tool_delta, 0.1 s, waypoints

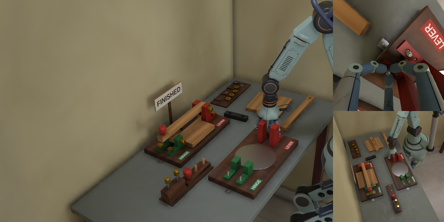R 361 1109 1548, 0 100 0, -45 0 -89, 10, tips 0 -13 132, 11 6 133, -11 7 133. Base. Camera 1150, -5 52 85, 100 9 0

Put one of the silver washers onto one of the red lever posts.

R500500500500500500503t500498500i502501500m498501500 B500500500
